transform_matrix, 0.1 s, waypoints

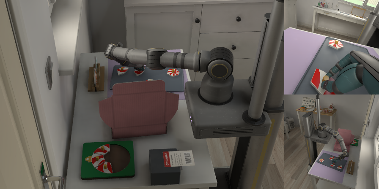R 363 -383 26, -16 -47 -87, -95 31 0, 2, tips 13 27 105, 14 48 106, 6 37 59. Base. Camera 439 1242 1200, -4 -77 -64, -100 6 -1
matrix: -0.266 -0.951 -0.157 0.363 -0.825 0.309 -0.473 -0.383 0.499 0.004 -0.867 0.026; gripper: 0.002; thumb: 0.013 0.027 0.105; index: 0.014 0.048 0.106; middle: 0.006 0.037 0.059
base: 0.000 0.000 0.000

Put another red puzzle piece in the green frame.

matrix: -0.266 -0.952 -0.153 0.369 -0.825 0.307 -0.475 -0.365 0.499 0.000 -0.867 0.078; gripper: 0.000; thumb: 0.014 0.037 0.102; index: 0.015 0.037 0.102; middle: 0.006 0.037 0.055
